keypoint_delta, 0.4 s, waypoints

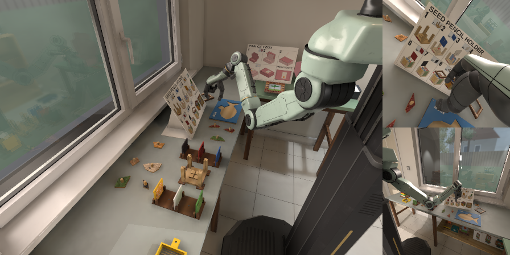R 121 596 1123, 0 100 0, -95 0 31, 32, tips 20 20 149, 20 90 150, 8 52 90, -13 48 80. Base. Camera 779, -1 59 81, 100 2 0

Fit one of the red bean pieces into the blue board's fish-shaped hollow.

R511536481481501504518501494t500515500i500488500m500500500r500500500 B500500500
